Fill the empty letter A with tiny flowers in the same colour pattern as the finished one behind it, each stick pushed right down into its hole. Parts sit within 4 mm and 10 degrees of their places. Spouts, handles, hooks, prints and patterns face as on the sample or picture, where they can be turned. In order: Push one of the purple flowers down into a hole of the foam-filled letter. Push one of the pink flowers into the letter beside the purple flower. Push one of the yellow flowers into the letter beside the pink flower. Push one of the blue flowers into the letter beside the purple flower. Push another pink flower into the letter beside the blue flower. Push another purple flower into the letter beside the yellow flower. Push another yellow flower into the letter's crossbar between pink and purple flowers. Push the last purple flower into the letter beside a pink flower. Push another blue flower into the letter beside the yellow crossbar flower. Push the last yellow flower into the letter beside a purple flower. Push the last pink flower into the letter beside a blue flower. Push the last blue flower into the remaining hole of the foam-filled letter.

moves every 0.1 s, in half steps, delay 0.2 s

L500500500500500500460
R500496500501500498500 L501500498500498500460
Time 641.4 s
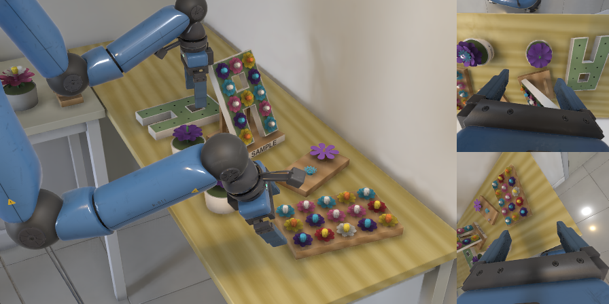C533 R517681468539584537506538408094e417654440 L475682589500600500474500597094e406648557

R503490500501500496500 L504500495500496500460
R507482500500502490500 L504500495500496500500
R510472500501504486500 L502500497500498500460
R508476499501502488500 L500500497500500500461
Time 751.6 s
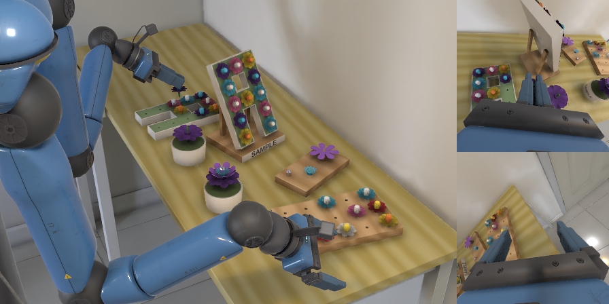C533 R544699458570565530504538408094e431695441 L461687620581557514518499402008e403696546

L453546591502472501500
L461546577502474501500
L470544564500478500500
L478542547500484500500
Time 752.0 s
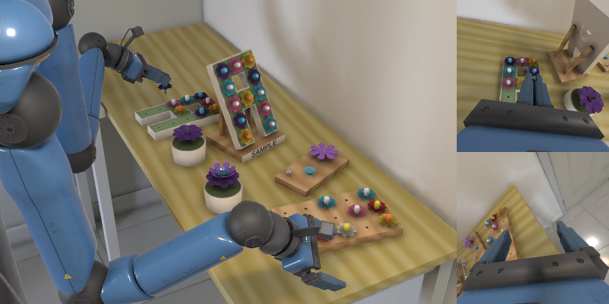C533 R544699458570565530504538408094e431695441 L450696640576558530537500407008e404696550

L484538533502490501500
L493528519502494501500
L497516508
L500508500
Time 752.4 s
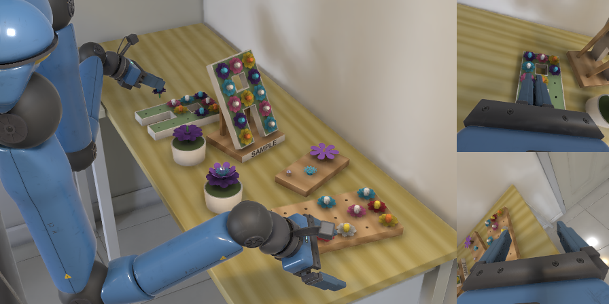C533 R544699458570565530504538408094e431695441 L446704649572558538547500412009e404696551

hold
L500500500
hold
L499504502
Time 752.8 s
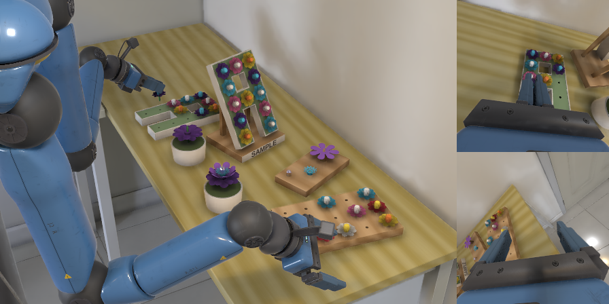C533 R544699458570565530504538408094e431695441 L446706650572558539547500412009e404696551

L497518501
L497530498
L497530498
L498524499
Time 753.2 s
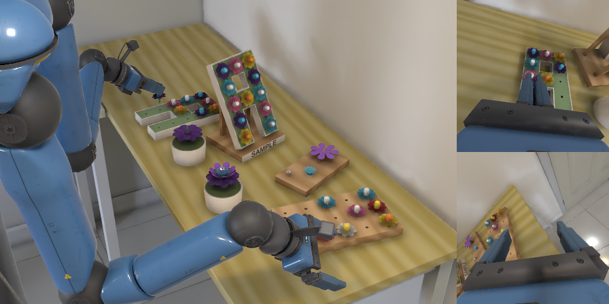C533 R544699458570565530504538408094e431695441 L446710650572558539547500412008e404696550

L500518500
L500516500
L500522500
L500526500
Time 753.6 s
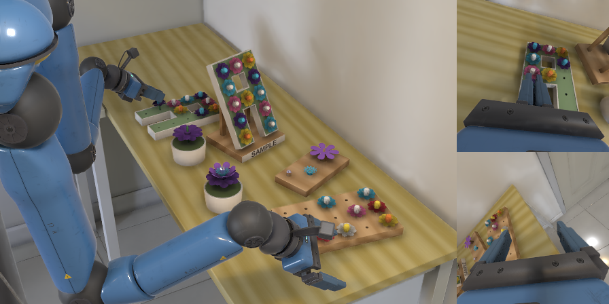C533 R544699458570565530504538408094e431695441 L446715650572558539547500412009e404696549

L500524500
L500522500
L498520499
hold
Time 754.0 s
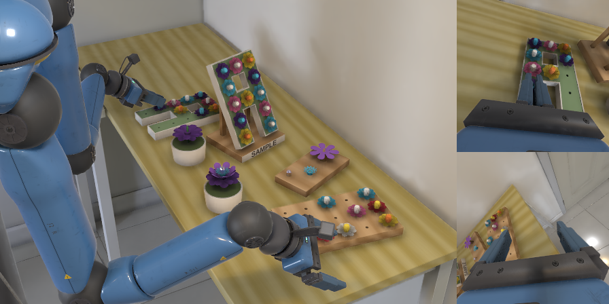C533 R544699458570565530504538408094e431695441 L446718650572557539547501412009e404696548

L499510502
L501502503
L501500503
hold
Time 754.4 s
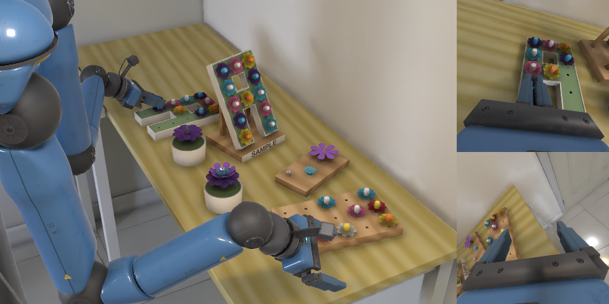C533 R544699458570565530504538408094e431695441 L446719650572557539547500412010e404696548

L500502500
hold
L501502503500500500500
hold
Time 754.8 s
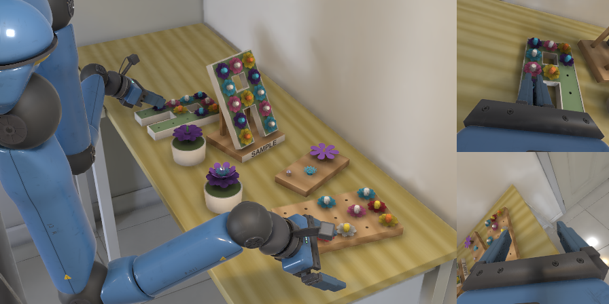C533 R544699458570565530504538408094e431695441 L446718650572557539547500412009e404696548

hold
hold
L501502503499500502516
hold
L500502500500500500500
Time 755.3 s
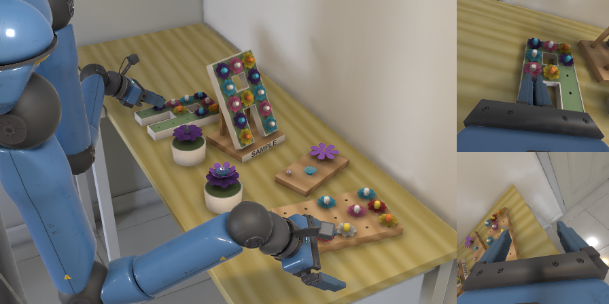C533 R544699458570565530504538408094e431695441 L446718650573557539547500412009e404696548

hold
L502502501
hold
L500500500
